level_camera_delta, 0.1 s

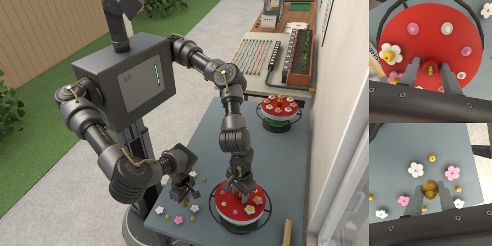R -90 930 637, 0 100 0, -58 0 -82, 29. L 129 855 601, 0 100 0, -51 0 86, 42. Base. Camera 1805, -6 62 78, 100 10 0

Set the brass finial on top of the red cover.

R500499500500500500471 L500499500 B500500500
